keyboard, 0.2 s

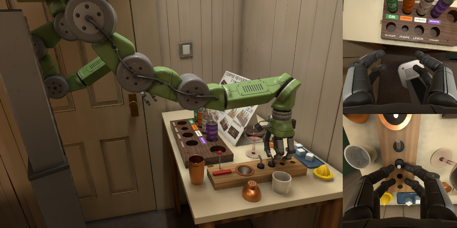R 348 458 690, 0 100 0, -15 0 99, 20, tips 18 -18 147, 18 18 146, -18 18 147, -18 -18 146. L -126 314 1034, 41 91 10, 23 0 -97, 64, tips 18 40 146, 18 -40 146, -18 -39 146, -18 40 146. Base. Camera 529, -3 36 93, 100 7 0

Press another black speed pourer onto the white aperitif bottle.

R> f8 x9 thumb 0 4 0 index 0 -5 -1 middle 0 -4 0 ring 0 5 -1
